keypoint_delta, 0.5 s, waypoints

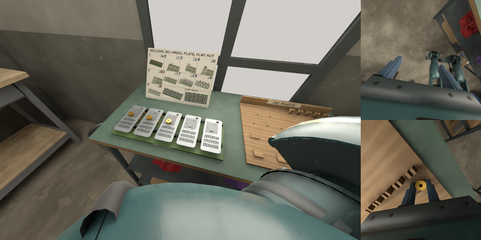R 722 453 270, 0 100 -1, 73 -1 -68, 27. L -419 273 32, 0 100 0, 92 0 38, 94. Base. Head -25 46. Camera 482, 0 72 70, 100 0 0

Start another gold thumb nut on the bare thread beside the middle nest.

R488472502509500490493500512
